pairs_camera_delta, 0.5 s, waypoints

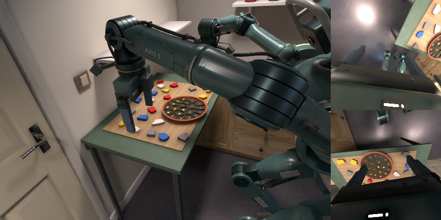R 176 -124 836, 10 83 55, -31 55 -77, 110. L -67 10 537, 10 83 56, 31 -56 77, 110. Base. Camera 626, -10 -83 -55

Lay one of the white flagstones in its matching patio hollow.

R: position x=+0 y=+0 z=+0 rotation rx=+0.0 ry=+0.0 rz=+0.1 | L: position x=+0 y=+0 z=+0 | base forward=+56 left=+23 turn_left=+15.0
